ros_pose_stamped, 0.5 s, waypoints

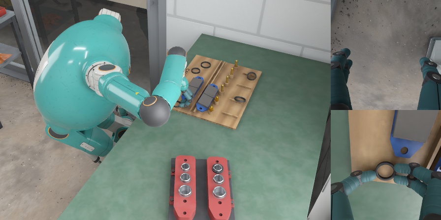R 358 -217 861, 1 1 -100, 96 -30 1, 30, tips 0 -26 129, 12 22 130, -12 21 130. L 85 354 217, 0 0 -100, 0 -100 0, 126, tips 0 75 145, 12 -74 147, -12 -74 147. Base. Camera 242 -1273 1812, 5 73 -68, 100 -7 0
right_pose: {position: {x: 0.3579, y: -0.2171, z: 0.8615}, orientation: {x: 0.805, y: 0.594, z: 0.006, w: 0.001}}
right_gripper: {position: 0.0297}
right_thumb: {thumb_x: 0.0000, thumb_y: -0.0255, thumb_z: 0.1294}
right_index: {index_x: 0.0115, index_y: 0.0218, index_z: 0.1301}
right_middle: {middle_x: -0.0115, middle_y: 0.0207, middle_z: 0.1304}
left_pose: {position: {x: 0.0851, y: 0.3536, z: 0.2171}, orientation: {x: -1.000, y: 0.000, z: 0.001, w: 0.002}}
left_gripper: {position: 0.1261}
left_thumb: {thumb_x: 0.0000, thumb_y: 0.0751, thumb_z: 0.1454}
left_index: {index_x: 0.0115, index_y: -0.0741, index_z: 0.1465}
left_middle: {middle_x: -0.0115, middle_y: -0.0741, middle_z: 0.1465}
base: {forward: 0.0000, left: 0.0000, turn_left: 0.000}

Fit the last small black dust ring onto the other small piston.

right_pose: {position: {x: 0.3575, y: -0.2231, z: 0.8775}, orientation: {x: 0.805, y: 0.594, z: 0.000, w: 0.001}}
right_gripper: {position: 0.0259}
right_thumb: {thumb_x: 0.0000, thumb_y: -0.0239, thumb_z: 0.1284}
right_index: {index_x: 0.0115, index_y: 0.0188, index_z: 0.1295}
right_middle: {middle_x: -0.0115, middle_y: 0.0207, middle_z: 0.1297}
left_pose: {position: {x: 0.0852, y: 0.3539, z: 0.2171}, orientation: {x: -1.000, y: 0.000, z: -0.001, w: 0.000}}
base: {forward: -0.0007, left: -0.0002, turn_left: 0.000}
